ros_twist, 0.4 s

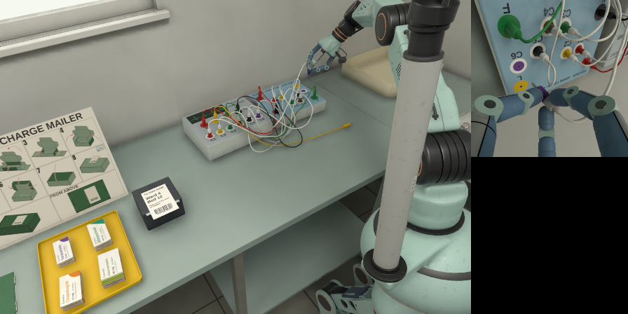R 639 -195 168, 34 50 -80, 46 65 60, 11, tips 0 -17 146, 11 2 144, -12 2 144. Base. Camera -297 667 785, 67 -35 -65, -51 -86 -6

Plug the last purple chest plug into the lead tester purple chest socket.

twist: {linear: {x: 0.035, y: -0.003, z: -0.124}, angular: {x: 0.23, y: -0.16, z: -0.02}}
gripper: {position: 0.000}
thumb: {thumb_x: 0.000, thumb_y: 0.000, thumb_z: 0.000}
index: {index_x: 0.000, index_y: 0.000, index_z: 0.000}
middle: {middle_x: 0.000, middle_y: 0.000, middle_z: 0.000}
cmd_vel: {linear: {x: 0.000, y: 0.000}, angular: {z: 0.000}}
